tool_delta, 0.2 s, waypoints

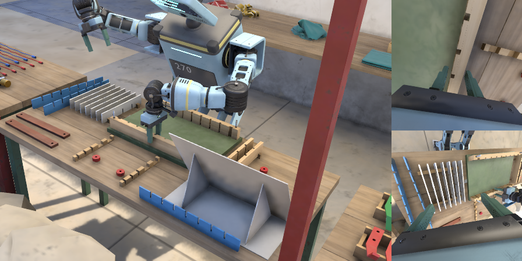R -407 691 1876, 35 90 -25, 79 -43 -44, 110. L -120 920 1476, 0 100 0, -58 0 -82, 40. Base. Camera 960, 3 51 86, 100 -5 0

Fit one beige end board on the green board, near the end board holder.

R500500500 L503499479500500501487 B500500500
